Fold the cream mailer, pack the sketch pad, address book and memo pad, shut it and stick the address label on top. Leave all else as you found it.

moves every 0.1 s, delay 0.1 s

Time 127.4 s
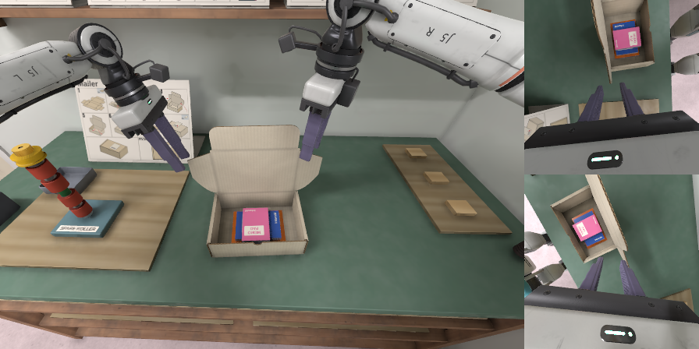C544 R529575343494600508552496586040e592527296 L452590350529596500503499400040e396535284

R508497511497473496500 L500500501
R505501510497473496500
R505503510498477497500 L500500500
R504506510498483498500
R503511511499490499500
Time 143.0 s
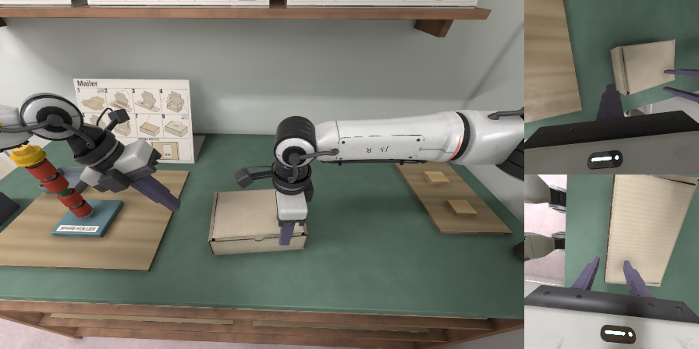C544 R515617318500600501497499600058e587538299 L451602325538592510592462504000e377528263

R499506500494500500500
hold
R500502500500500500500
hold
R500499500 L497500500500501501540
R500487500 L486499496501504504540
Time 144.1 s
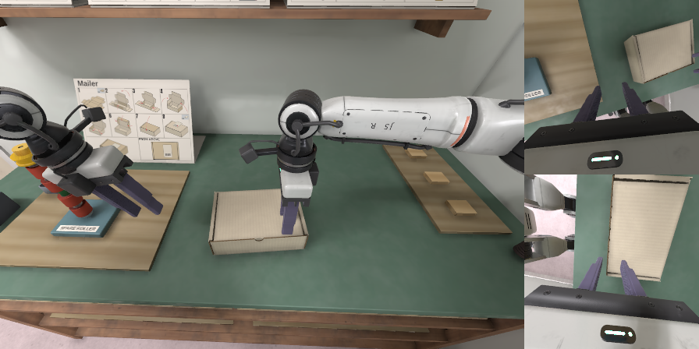C544 R517608318498600492502508600032e589536299 L434600320526596511596475488060e371529253

R516495507496528505500 L440494484504514515500
R519497507497528506500 L439495486504514515500
R520497509497528506500e529501484 L438496488505515516500
R520497509496529505500e526499484 L437497490505516516500
R520497509496529505500 L437499494506515517500
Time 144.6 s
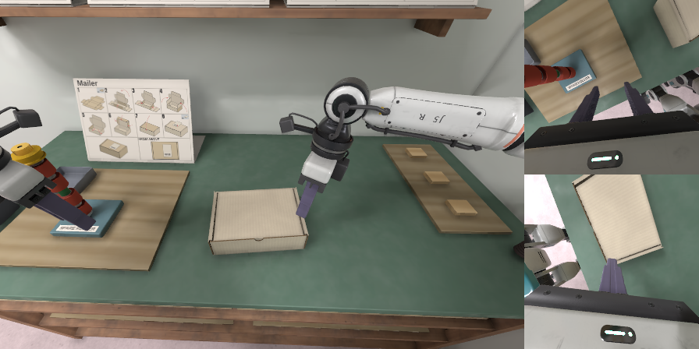C544 R526605322483598490549517585000e603537292 L401597311503599516592503462060e365534234

R520497509497528505500 L437501497507515517500
R520497509497528506500 L437502499507516518500
R521497510496528506500 L436502501507516518500
R521498510496528505500 L437502503507515518500e503517471
R520498510496528505500 L437502503507515518500e505519474
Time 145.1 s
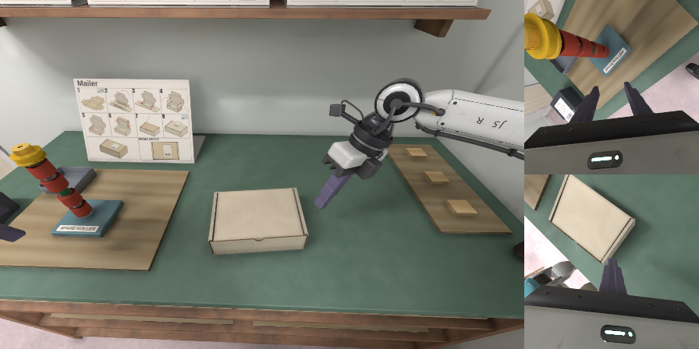C544 R537603327469595496584529546000e616538282 L366597310480593531571536439060e364543216

R519497509497526505500 L438502503506516517500
R517498508498521504500 L439501503505516516500
R510499505499512502500 L439501502504515516500
L439500502505515516500e504508487
L439500502505516516500e503507491
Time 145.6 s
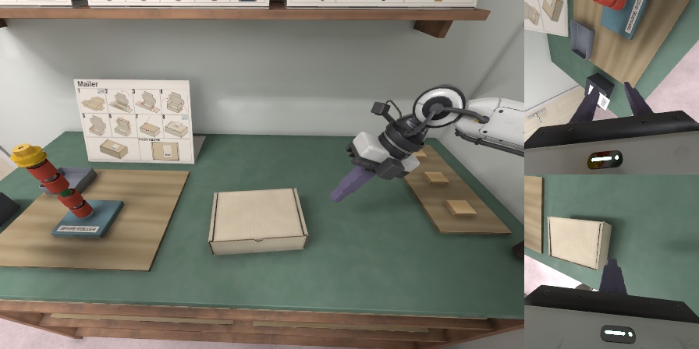C544 R546602332462592506592538506000e624539273 L333599311465580548536559428060e366550204

L441502503504515515500e501503498
L448507505504513513500e498498506
L458512508503510510500e497496512
L473517508502505506500
L488517509
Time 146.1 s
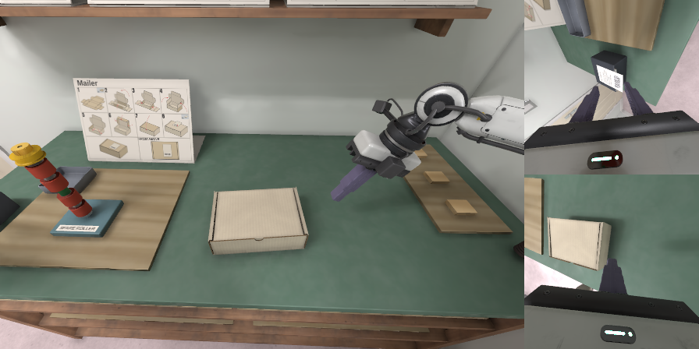C544 R546602332462592506592538506000e624539273 L304602313462568563501568427060e366550205

L496511505
hold
hold
hold
hold
L494508505500501500500
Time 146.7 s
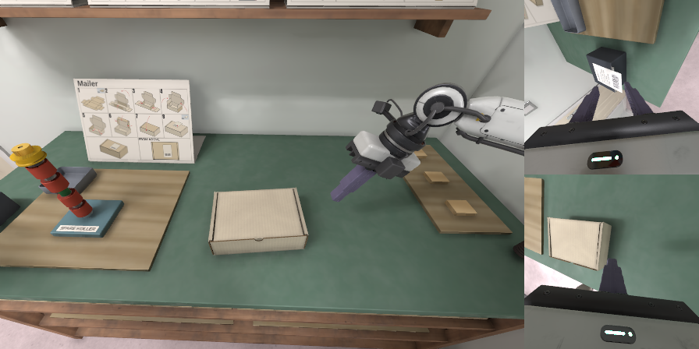C544 R546602332462592506592537506000e624539273 L300607315461566564499569428060e366549209

L487515509
L486515510
L489513510
L491512510
L492510510500500501460e500490526
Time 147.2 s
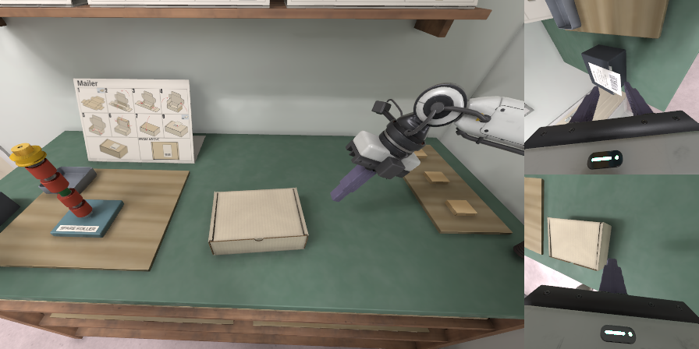C544 R546602332462592506593537506000e624539273 L296612319462566565498569428060e364544219

L496504509500500500460e500496517
Re500498500 L499499506500500500460e500499508
L500497503500500500460e500500503
L500498503501500500471e500500501
L500501500e500500500
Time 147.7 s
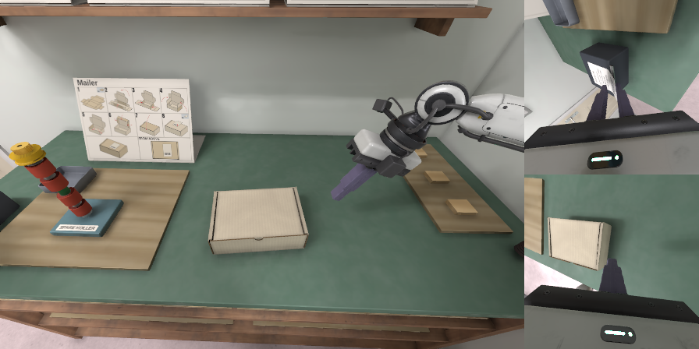C544 R546601332462592507593537506000e624538273 L293614323461566565497569428020e364540227

Le500500500
hold
hold
hold
hold
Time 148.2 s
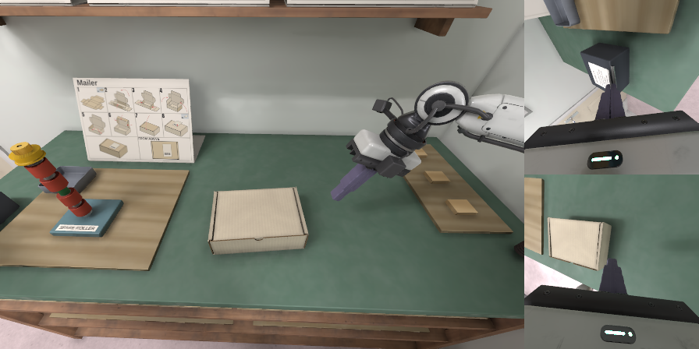C544 R546601332462592506592537506000e624538273 L293614323461566565498569428000e364540227

L501489495498500500500
L501478490496500500500
R500500499 L500469484495500500500e500509476
L500464481494500500500e500506478
L504463481493500500500e501504481
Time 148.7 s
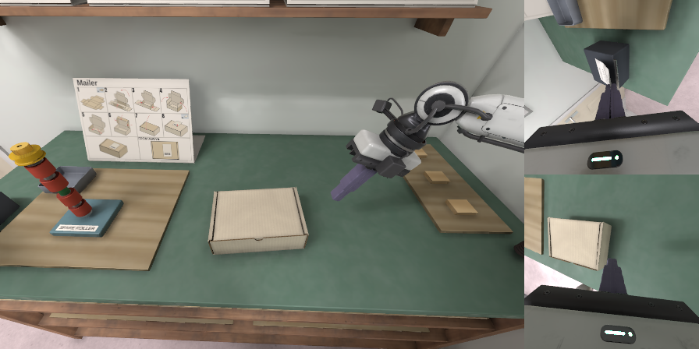C544 R546602332462592506592538506000e624538273 L293606319462569561498566425000e364544220

L512465481493500500500
L528470486493498499500
L544479490494496498500
L554487494494495498500
L559492497494495497500e502505493
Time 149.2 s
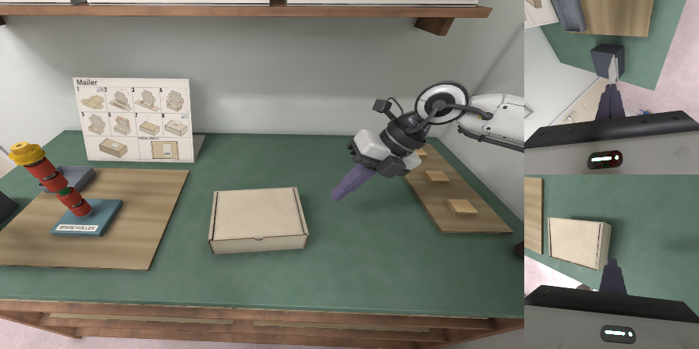C544 R546601332462592506592537506000e624538273 L305588310460576551501556417000e365546209

L561495498494495497500
L561496498495495497500
L562496498494495496500
L562496498494496496500
L562496498494496496500
